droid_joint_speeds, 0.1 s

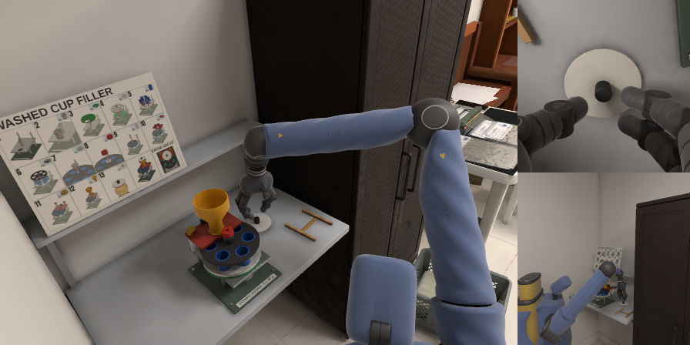R joints 140 7 -109 97 -66 38 78, 688 167 74, 17 9 -98, -27 96 4, 30, tips 0 -27 177, 15 25 178, -15 26 178. Torso joints 227. Base. Camera -269 180 838, 84 -3 -54, -10 -99 -10

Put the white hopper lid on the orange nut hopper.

[-0.01, -0.19, -0.15, -0.22, -0.14, 0.30, -0.30, 0.80, 0.000, 0.000, 0.000, 0.000, 0.000, 0.000, 0.000, 0.000, 0.000, 0.000, 0.000, 0.000, 0.00]
